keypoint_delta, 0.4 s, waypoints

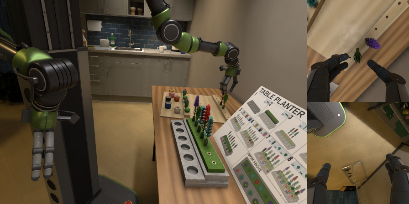R -281 334 345, -9 93 -35, 62 -22 -76, 126, tips 0 -75 146, 12 74 147, -12 74 147. L 461 304 944, 0 100 0, 87 0 49, 44, tips 0 31 146, 12 -30 147, -12 -30 147. Base. Camera 453, 3 40 92, 100 -6 0

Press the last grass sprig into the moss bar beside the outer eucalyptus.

R500500500i500500500m500500500 L499543500489501491514501505t500492500i500508500m500508500 B500500500
